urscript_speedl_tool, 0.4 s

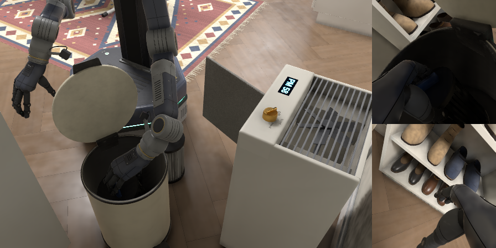R -469 682 788, 0 100 0, -52 0 -85, 96, tips 15 -12 123, 21 106 124, 4 106 125, -13 107 122, -28 104 102. L -182 805 576, -13 99 0, 90 12 42, 70, tips 16 -6 125, 21 -96 127, 4 -86 126, -13 -88 122, -28 -94 108. Camera 1076, 0 70 71, 100 -1 0

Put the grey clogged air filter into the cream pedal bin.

speedl(in_tool([0.000, 0.000, 0.000, 0.00, 0.00, 0.00]), a=5) # right
rq_move(0) # right
set_thumb([0.000, 0.000, 0.000]) # right
set_index([0.000, 0.000, 0.000]) # right
set_middle([0.000, 0.000, 0.000]) # right
set_ring([0.000, 0.000, 0.000]) # right
set_little([0.000, 0.000, 0.000]) # right
speedl(in_tool([0.005, -0.001, 0.065, -0.06, -0.02, 0.11]), a=5) # left
rq_move(110) # left
set_thumb([0.000, 0.000, 0.000]) # left
set_index([0.000, 0.000, 0.000]) # left
set_middle([0.000, 0.000, 0.000]) # left
set_ring([0.000, 0.000, 0.000]) # left
set_little([0.000, 0.000, 0.000]) # left
